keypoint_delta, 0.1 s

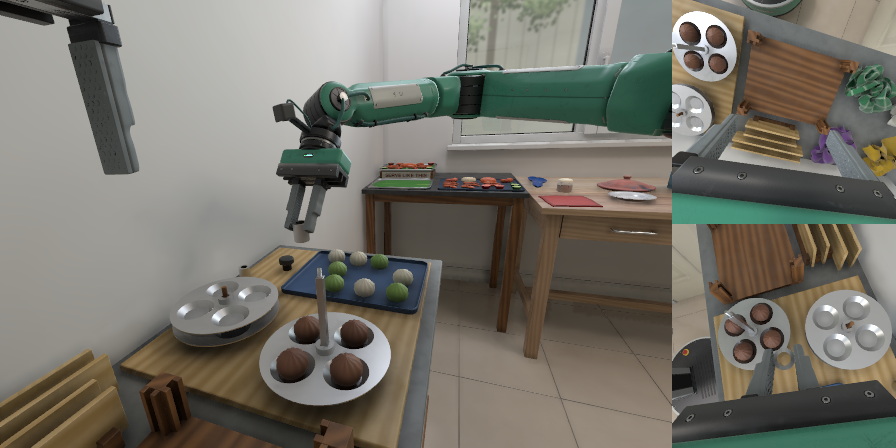R -64 149 471, -25 82 -51, -90 0 45, 24. L -156 12 145, 0 100 0, -27 0 -96, 110. Base. Camera 1164, -2 31 95, 100 5 0

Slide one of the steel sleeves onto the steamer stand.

R513485454480500509523500488 L500500500500500500500500500 B500500500
